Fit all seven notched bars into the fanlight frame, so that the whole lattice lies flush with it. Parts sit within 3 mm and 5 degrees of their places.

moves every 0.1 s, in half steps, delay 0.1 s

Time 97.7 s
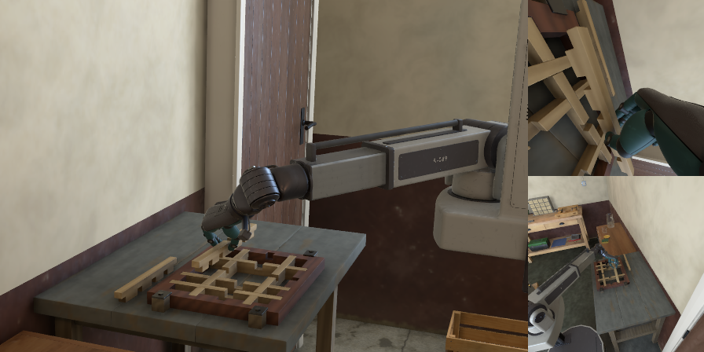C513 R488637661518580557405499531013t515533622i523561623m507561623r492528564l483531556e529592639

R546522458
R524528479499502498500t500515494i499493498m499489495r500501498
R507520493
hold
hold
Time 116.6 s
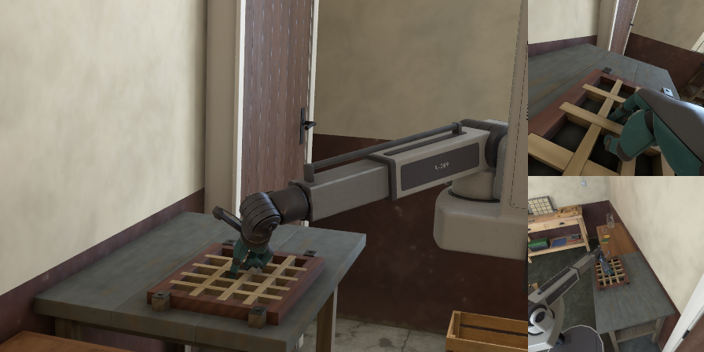C513 R490651662463592515534499594025t515527622i524567623m507566623r492529566l483531558e524602641

R499448503l500501509
R501422504i500499499r499501504l500501506
R500404507t500497500i500503499m500503500r500501503l500501506
R501398512t500493500i500507499m500507500r500501503
R503402525t500490500i500510500m500510500
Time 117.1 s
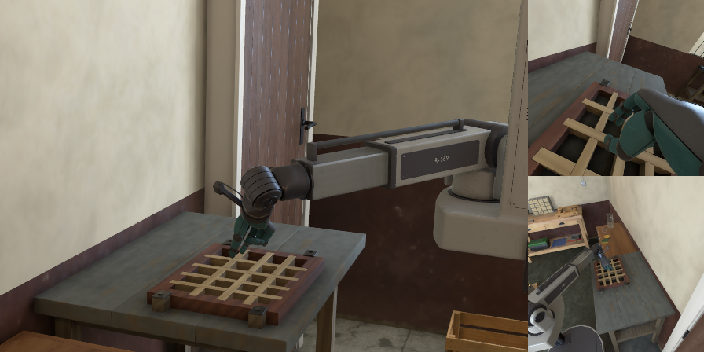C513 R491632662463592514534499594027t515526622i524568623m507569623r492530576l482531568e524584642

R504414544t500490500i500510500m500510500l500501502
R506440569
R509476591
R511496604
R512500606
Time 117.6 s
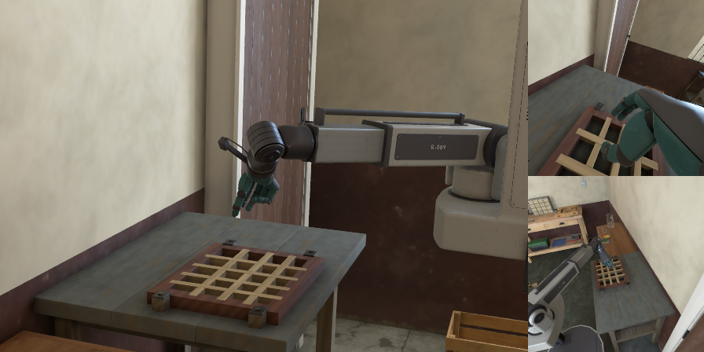C513 R493616679463592514534499594049t515516622i524580623m507580623r492531578l482532570e528573659

R513500607500500500500
R513500607
R511500604
R512500601501500502500
R509500584
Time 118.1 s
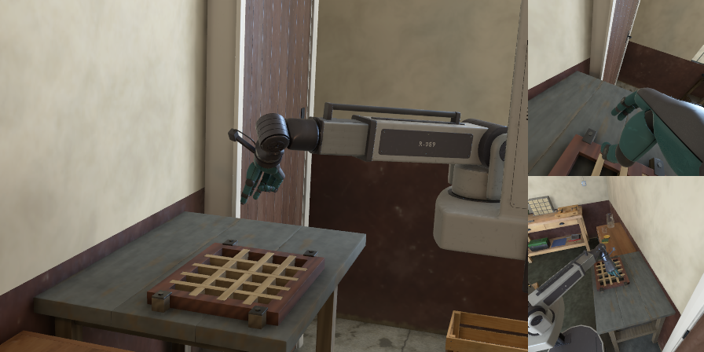C513 R497617707463592513534500594050t515515622i524580623m507580623r492531578l482532570e533573684

R507500559
R503500532
R500500514
hold
hold
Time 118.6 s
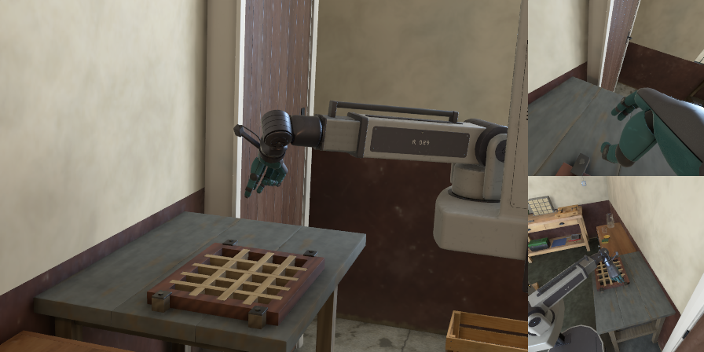C513 R498617718463592514534500594050t515515622i524580623m507580623r492531578l482532570e535574690

hold
hold
hold
hold
hold
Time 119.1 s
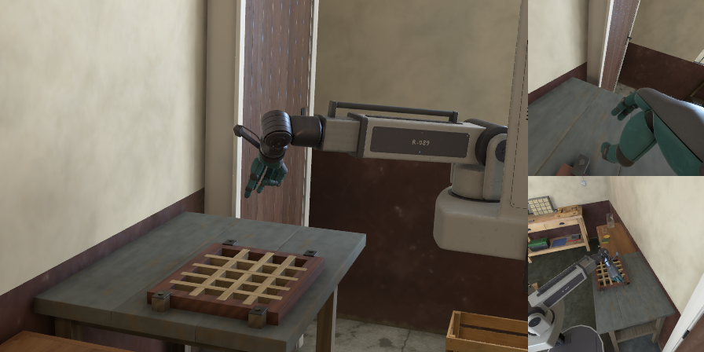C513 R498617718463592514534500594050t515515622i524580623m507580623r492531578l482532570e535574690

hold
hold
hold
hold
hold
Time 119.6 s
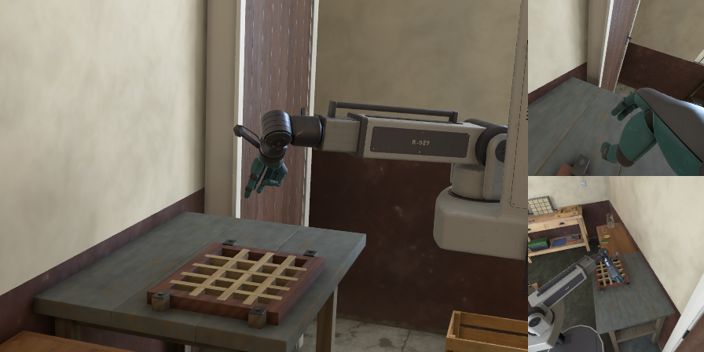C513 R498617718463592514534500594050t515515622i524580623m507580623r492531578l482532570e535574690

done
